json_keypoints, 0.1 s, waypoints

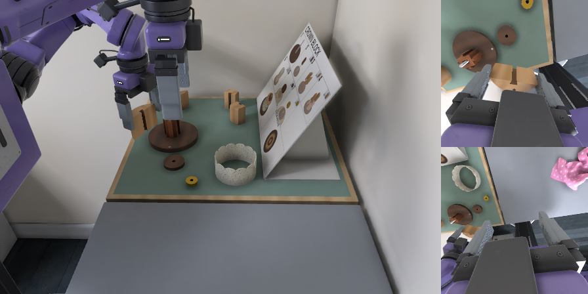R 489 16 343, 0 0 -100, 0 -100 0, 94. L 356 257 160, 1 0 -100, -50 -86 0, 90. Base. Camera 582 -493 614, -4 80 -59, 100 3 -3
{"right": {"points": [488.9, 15.3, 462.9, 488.9, 72.6, 343.1, 488.6, -41.4, 342.8]}, "left": {"points": [354.8, 256.8, 280.5, 327.8, 209.1, 160.5, 383.2, 303.9, 160.5]}, "base": [0.0, 0.0, 0.000]}

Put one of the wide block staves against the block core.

{"right": {"points": [488.3, 16.0, 463.0, 488.3, 73.1, 343.0, 488.1, -40.9, 342.9]}, "left": {"points": [378.6, 344.4, 284.7, 334.6, 324.0, 164.4, 423.9, 366.0, 165.0]}, "base": [-0.4, 0.0, 0.000]}
